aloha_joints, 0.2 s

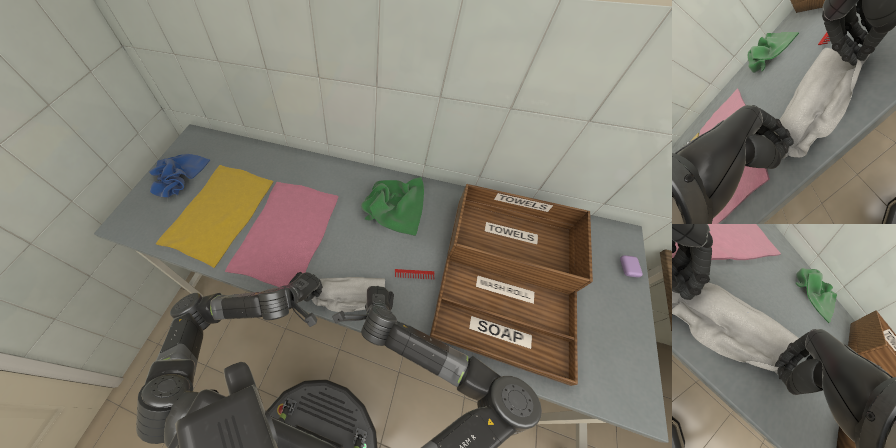R joints 81 44 -87 124 43 -76 71, 449 -100 29, 1 0 -100, 97 24 1, 0, tips 15 49 120, 22 56 125, 4 55 125, -12 51 122, -28 54 109. L joints 49 35 -54 129 28 -94 54, 426 91 25, 5 -1 -100, -97 22 -5, 0, tips 15 -53 119, 23 -55 125, 3 -52 123, -12 -51 122, -28 -53 109. Torso joints 255. Base. Camera 140 -170 1010, 48 24 -84, 35 -94 -7
[0.852, 0.605, -0.949, 2.255, 0.487, -1.647, 0.950, 0.00, 0.015, -0.053, 0.119, 0.023, -0.055, 0.125, 0.003, -0.052, 0.123, -0.012, -0.051, 0.122, -0.028, -0.053, 0.109, 1.421, 0.760, -1.526, 2.162, 0.759, -1.324, 1.239, 0.00, 0.015, 0.049, 0.120, 0.022, 0.056, 0.125, 0.004, 0.055, 0.125, -0.012, 0.051, 0.122, -0.028, 0.054, 0.109, 0.255, 0.000, 0.000, 0.000]

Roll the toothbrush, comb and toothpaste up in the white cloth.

[0.886, 0.599, -0.948, 2.249, 0.526, -1.671, 0.954, 0.00, 0.019, -0.068, 0.110, 0.020, -0.039, 0.117, 0.004, -0.047, 0.121, -0.012, -0.051, 0.122, -0.028, -0.052, 0.109, 1.437, 0.753, -1.512, 2.154, 0.794, -1.340, 1.234, 0.00, 0.019, 0.068, 0.109, 0.020, 0.039, 0.118, 0.004, 0.047, 0.121, -0.012, 0.051, 0.122, -0.028, 0.053, 0.109, 0.255, 0.000, 0.000, 0.000]
